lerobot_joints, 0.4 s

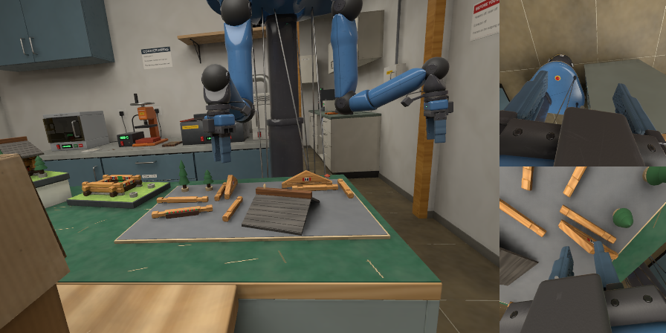R joints 17 -1 116 -1 -113 42, 408 -321 120, 3 -2 -100, -86 -50 -2, 32. L joints 35 -5 118 0 -108 27, 352 406 110, 7 5 -100, 88 -47 4, 94. Torso joints 843. Base. Camera 1175 -316 271, -97 9 -23, 11 99 -7
{"right_j1.pos": 17.4, "right_j2.pos": -0.8, "right_j3.pos": 115.8, "right_j4.pos": -0.6, "right_j5.pos": -112.7, "right_j6.pos": 42.3, "right_grip.pos": 34, "left_j1.pos": 35.0, "left_j2.pos": -4.9, "left_j3.pos": 118.0, "left_j4.pos": 0.0, "left_j5.pos": -108.2, "left_j6.pos": 27.1, "left_grip.pos": 100, "t1.pos": 842.5, "forward.pos": 0.0, "left.pos": 0.0, "turn_left.pos": 0.0}

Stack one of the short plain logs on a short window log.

{"right_j1.pos": 0.9, "right_j2.pos": 0.5, "right_j3.pos": 112.5, "right_j4.pos": -0.1, "right_j5.pos": -112.5, "right_j6.pos": 45.2, "right_grip.pos": 34, "left_j1.pos": 35.0, "left_j2.pos": -4.9, "left_j3.pos": 118.0, "left_j4.pos": 0.0, "left_j5.pos": -108.2, "left_j6.pos": 27.1, "left_grip.pos": 100, "t1.pos": 842.5, "forward.pos": 0.2, "left.pos": -0.1, "turn_left.pos": 0.0}
